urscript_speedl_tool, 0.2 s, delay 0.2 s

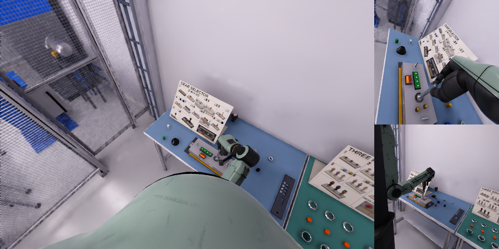R 191 796 386, -3 100 7, -21 -8 97, 0, tips 20 42 148, 22 70 150, 8 54 76, -13 52 68. Base. Camera 1813, 0 81 58, 100 0 0

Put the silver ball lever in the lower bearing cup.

speedl(in_tool([-0.001, -0.001, 0.026, 0.00, 0.00, 0.00]), a=5)
rq_move(255)
set_thumb([0.000, 0.000, 0.000])
set_index([0.000, 0.000, 0.000])
set_middle([0.000, 0.000, 0.000])
set_ring([0.000, 0.000, 0.000])
set_base([0.000, 0.000, 0.00])
